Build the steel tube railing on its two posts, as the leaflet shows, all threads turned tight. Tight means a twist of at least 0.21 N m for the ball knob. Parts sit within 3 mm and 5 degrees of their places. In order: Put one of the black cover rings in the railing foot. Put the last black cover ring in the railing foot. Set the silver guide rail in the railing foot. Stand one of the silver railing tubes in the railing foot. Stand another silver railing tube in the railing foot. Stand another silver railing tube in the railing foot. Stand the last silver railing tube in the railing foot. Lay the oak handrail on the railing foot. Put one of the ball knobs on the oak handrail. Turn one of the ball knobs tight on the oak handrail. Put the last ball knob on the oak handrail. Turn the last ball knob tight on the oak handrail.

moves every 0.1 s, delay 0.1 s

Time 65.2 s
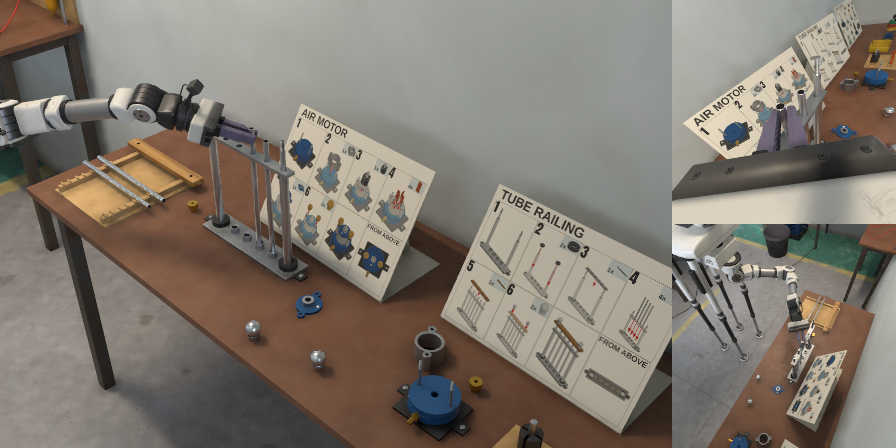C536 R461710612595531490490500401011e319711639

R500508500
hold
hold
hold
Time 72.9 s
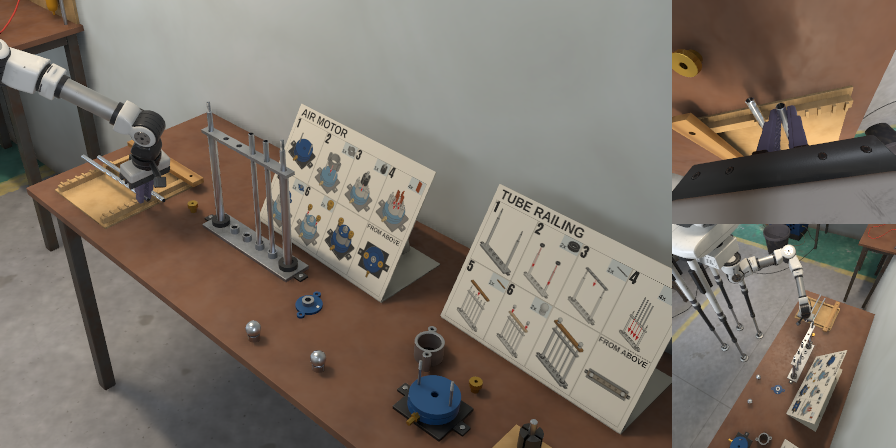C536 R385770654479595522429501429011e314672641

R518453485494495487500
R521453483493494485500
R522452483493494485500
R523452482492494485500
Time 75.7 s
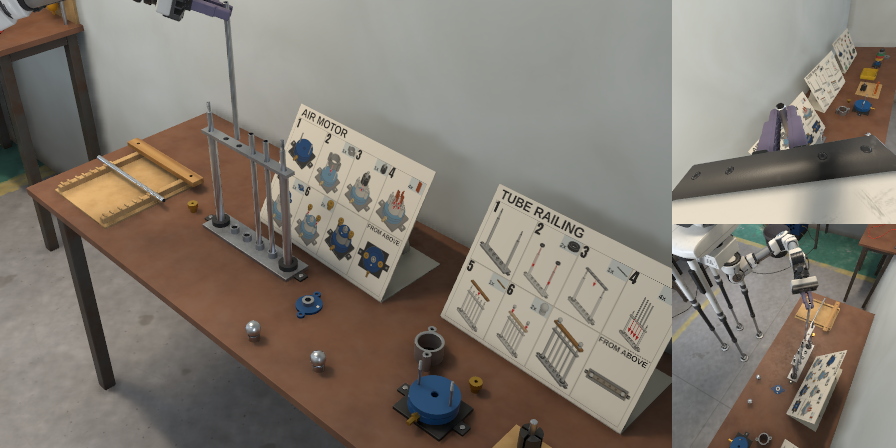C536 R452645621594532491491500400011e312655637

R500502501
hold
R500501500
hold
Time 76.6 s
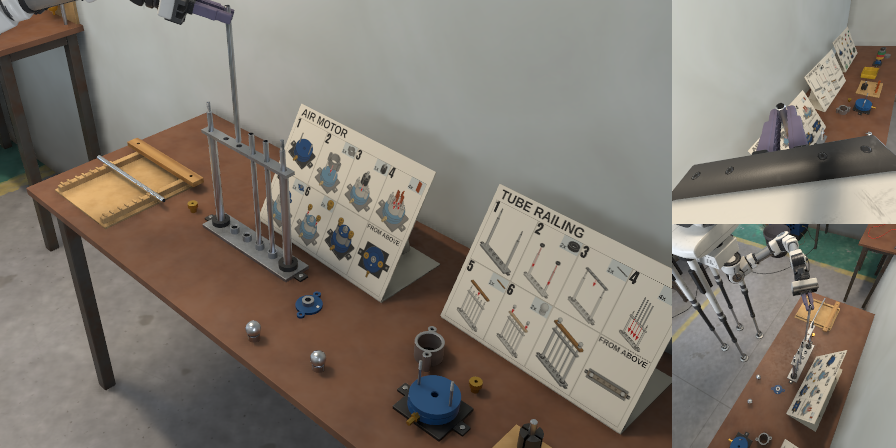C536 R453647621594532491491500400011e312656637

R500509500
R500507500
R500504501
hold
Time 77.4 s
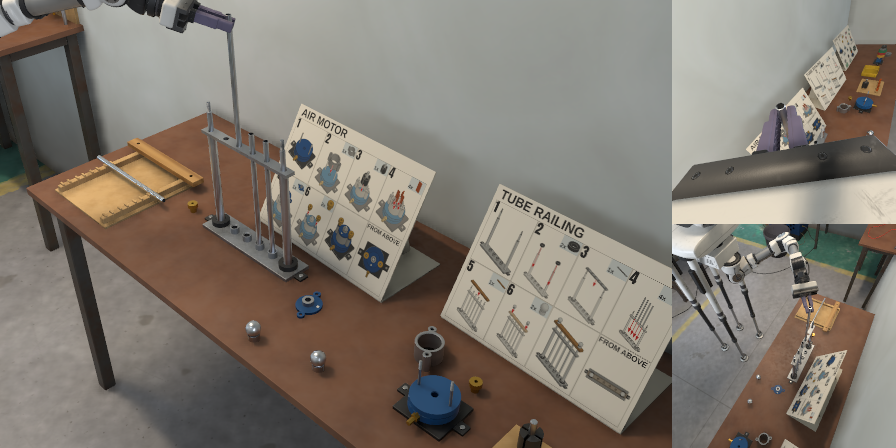C536 R453651621594532491490500400011e311658637

R500518500500497500500
R500534501500495500500
R500547501500493500500e492497498
R500555501500492500500e496511503
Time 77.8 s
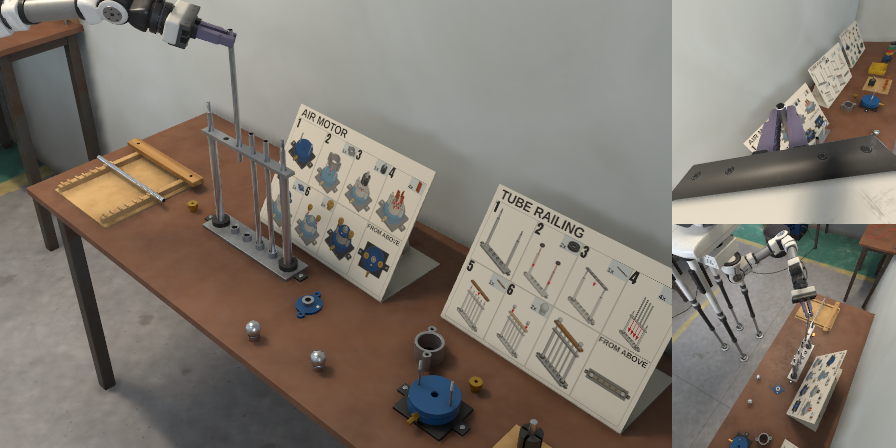C536 R453662622595532496496500400011e309657637

R499556501500492501500e502532510
R499556501500493501500e506549513
R500556500500493500500e508556511
R500554500500493500500e508556507
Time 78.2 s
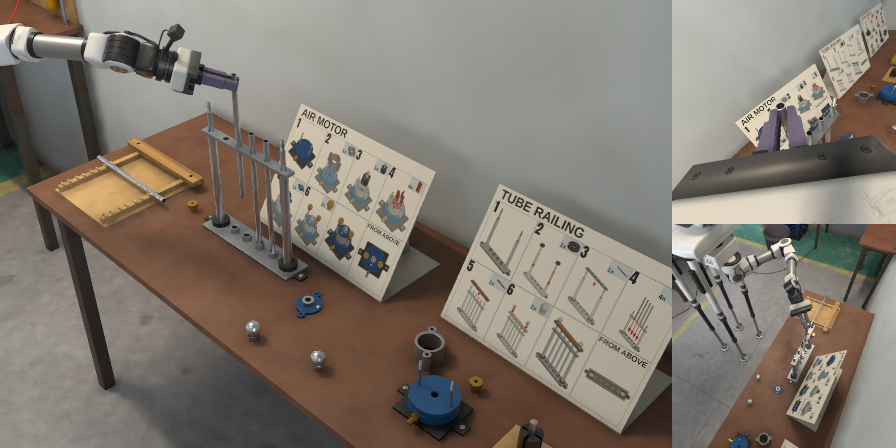C536 R453686621594533506507500400011e309669640

R500550500500493500500
R500542501500495500500
R500532500500497500500e504531498
R500523500e502518498
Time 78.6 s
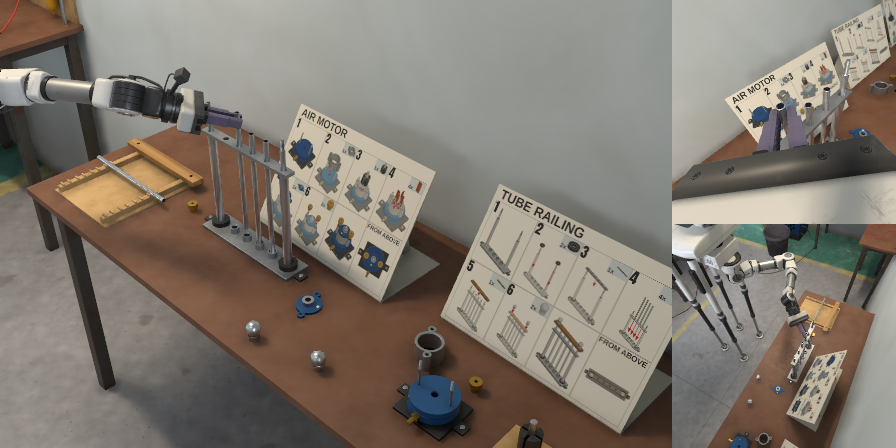C536 R453706621594532514515500401011e312692642

R500517500e499512499
R500512501
R500508501
hold
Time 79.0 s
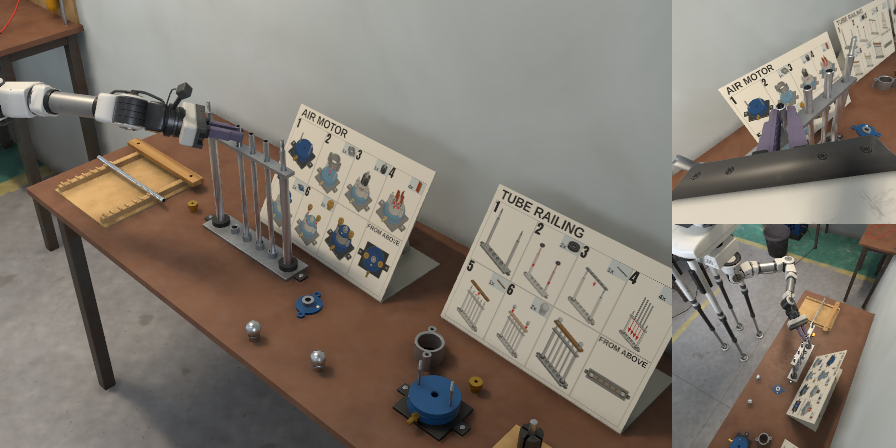C536 R453713621594532515516500401011e312699641

hold
hold
R500503500500499501511
hold
hold
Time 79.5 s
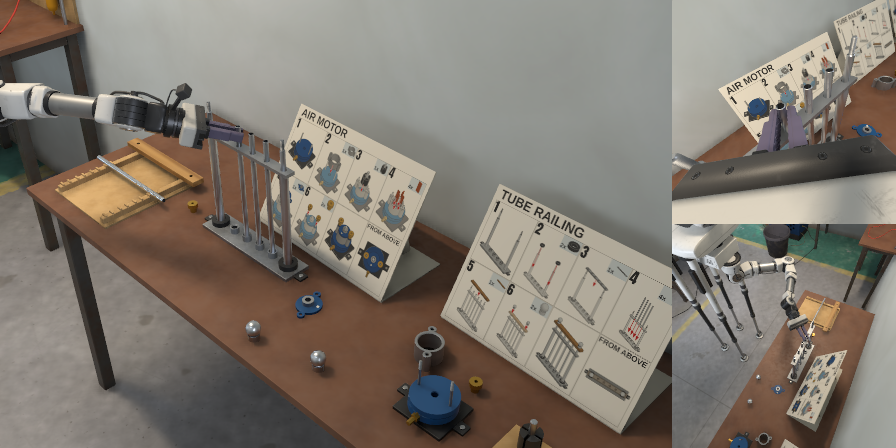C536 R453713621594532515516500401011e312700641

hold
hold
R500499500
hold
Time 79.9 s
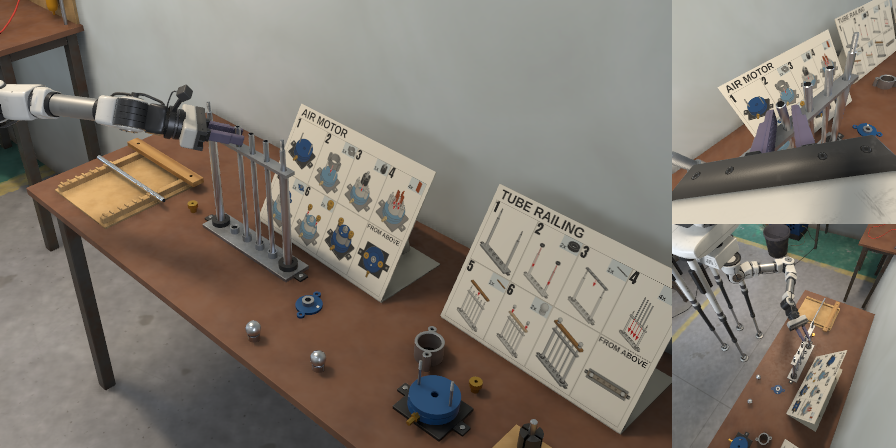C536 R453714621593532516517500401022e312700641

hold
hold
R493497499
R484495497500501500511
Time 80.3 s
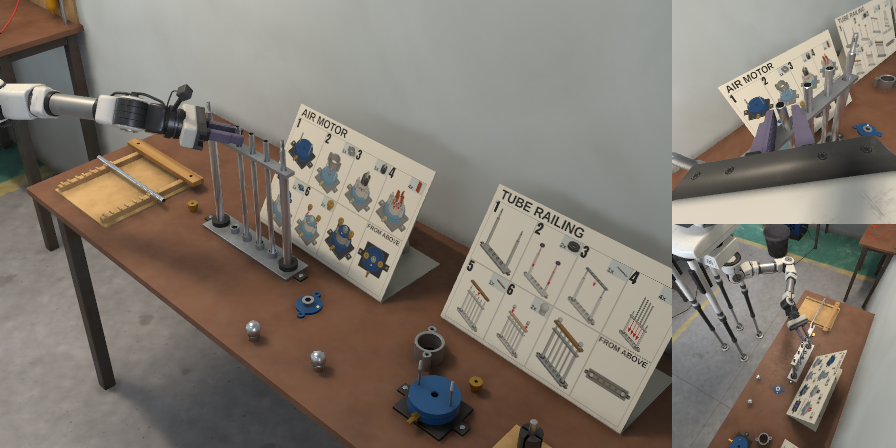C536 R452713621593533516517500401022e312700641

R474494496501501502500
R469497497501502504500e471476499
R470505500503505509500
R474513503504507514500
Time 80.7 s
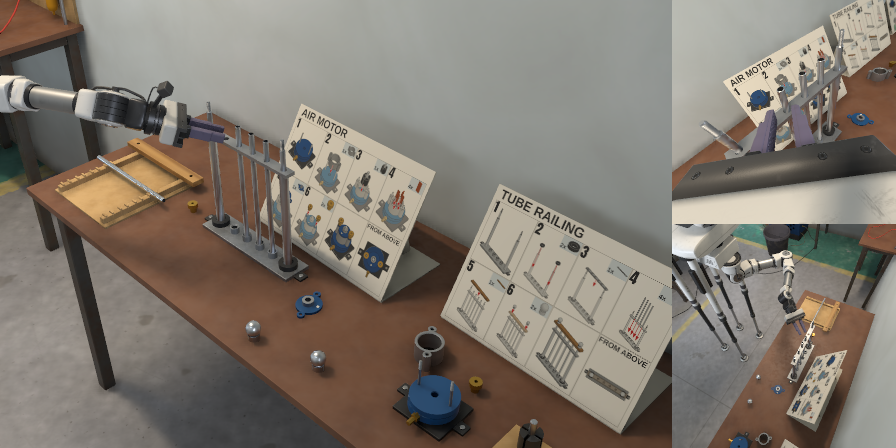C536 R441712620592536514514502401027e302695641

R477517505505507516500
R478518506505507516500
R479518507505508516500
R480518509505508516500e504441485
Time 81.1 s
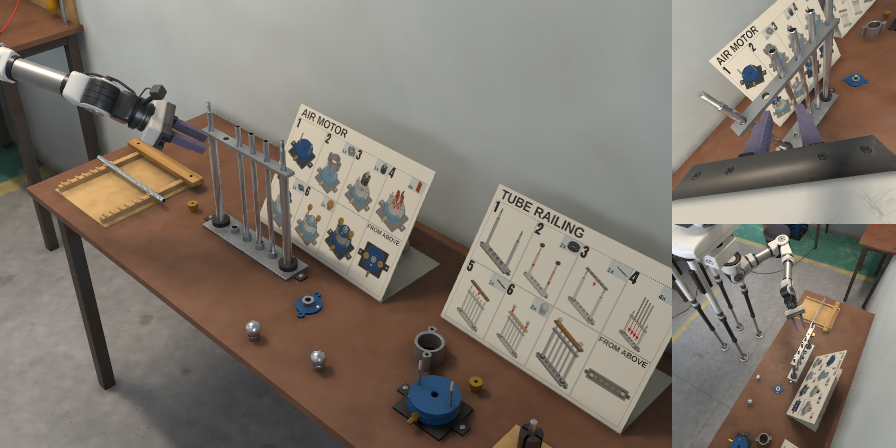C536 R431719622583556508502512401033e296671639

R481518511505508517500e507456487
R482518512505507517500e507476492
R483519513505507516500e505493498
R484519515505508516500e503507504
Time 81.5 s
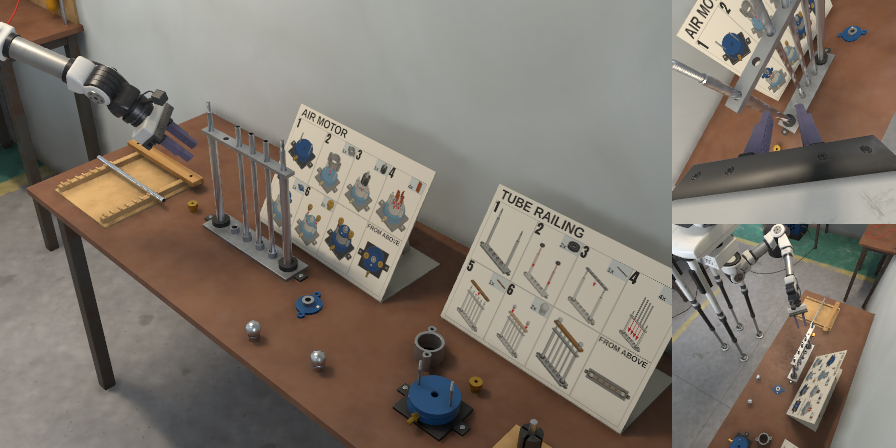C536 R422728628566575504485519403033e298652634

R484519516505508517500e505515507
R484519516505508517500e506518508
R484519516505508516500e508516507
R484519516505508516500e512507504
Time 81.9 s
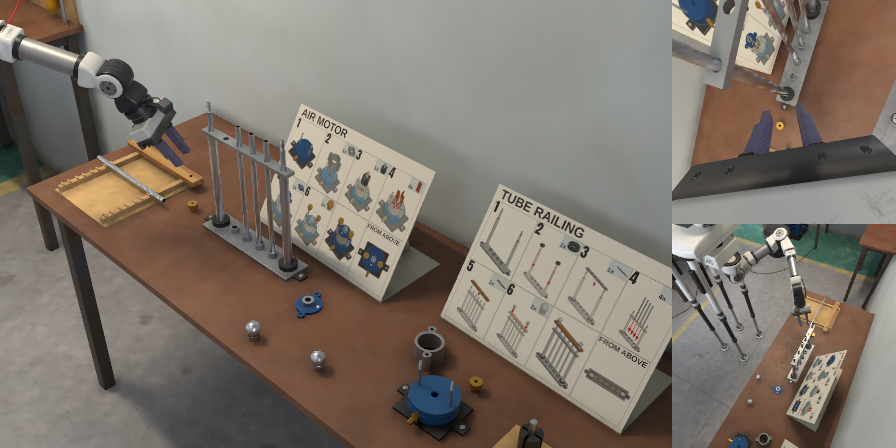C536 R416735634548587504471520407033e299658636

R484519517505508517500
R484518517505508517500
R484517517505508516500
R484517517506507516500
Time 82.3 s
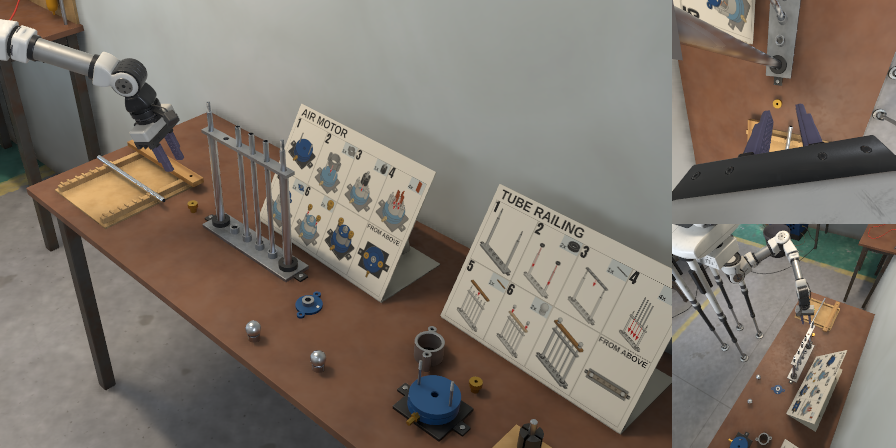C536 R409743641526596506455518413033e305659637

R484517518506507516500
R484517518505507516500
R484517518505508516500
R484517518506508516500
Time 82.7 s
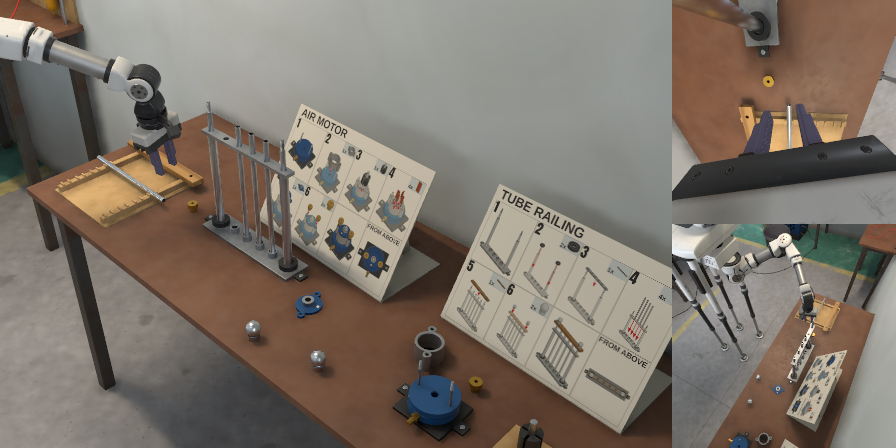C536 R402751649504599512442512420033e313659638

R484516518506507516500
R484516518505507516500
R486520516504506513500
R489524513503505510500
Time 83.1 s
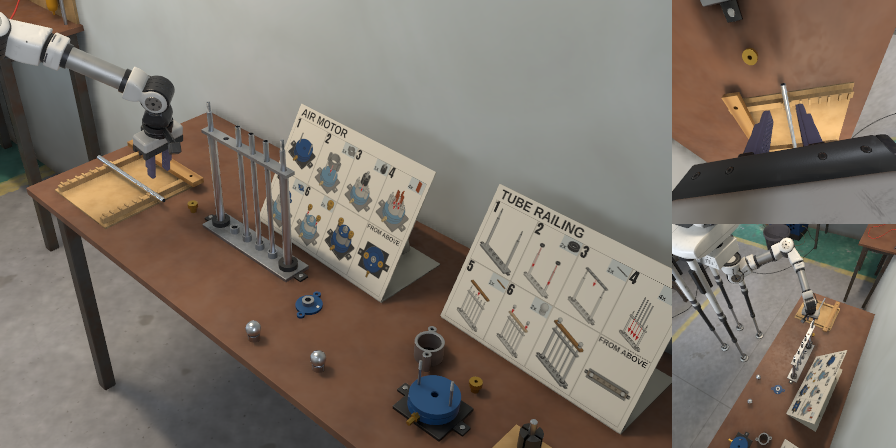C536 R395758657483596520431503427033e322660638

R492529509502503506500
R495531505
R497524503501500501500
R499514501
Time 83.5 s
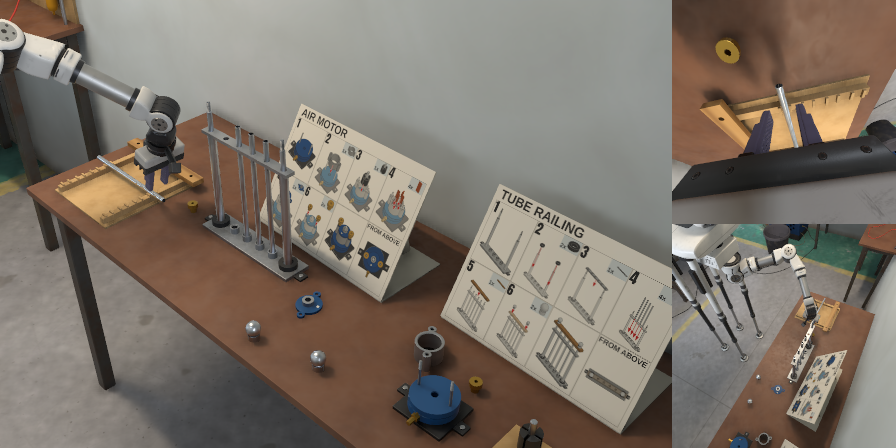C536 R391770660476594523429499430033e327667639

R500507500
hold
hold
R500500500
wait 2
R500504500
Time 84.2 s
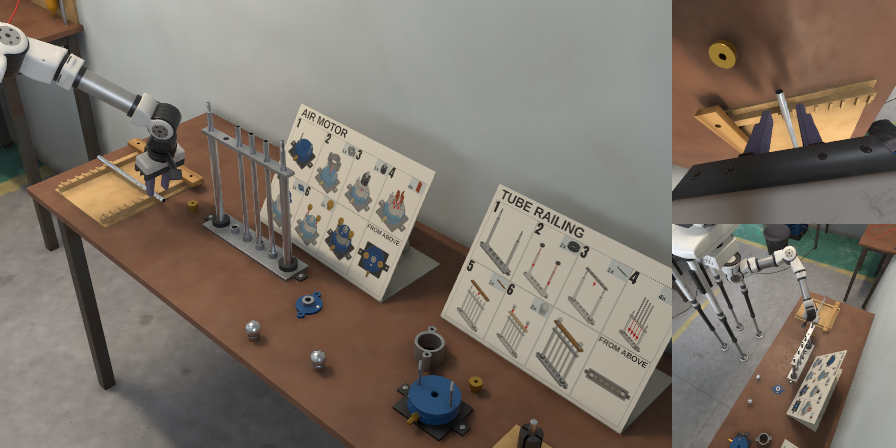C536 R391773661476594524429500430033e328669639

R500508500
R500512500
R500514501
R500513500
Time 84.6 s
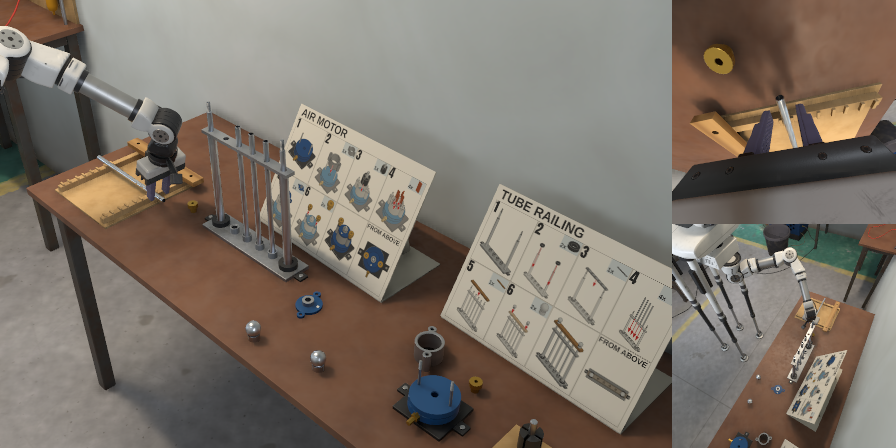C536 R391777661476594524429499430033e329672640

R501509500
R501504500
hold
R500500500500500500467
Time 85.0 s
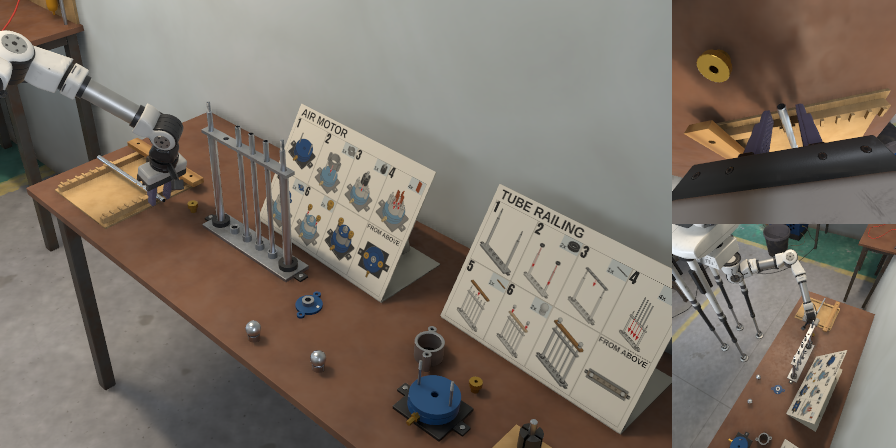C536 R392780661476594524428499430033e330674640

hold
hold
hold
hold
hold
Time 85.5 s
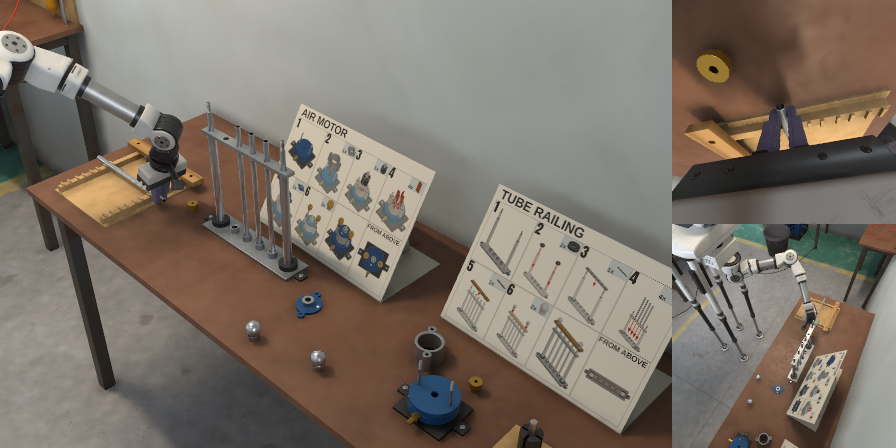C536 R392780661476594524429499430011e330674640

hold
hold
R500491500
R500481499500500499500
R502468498499499497500
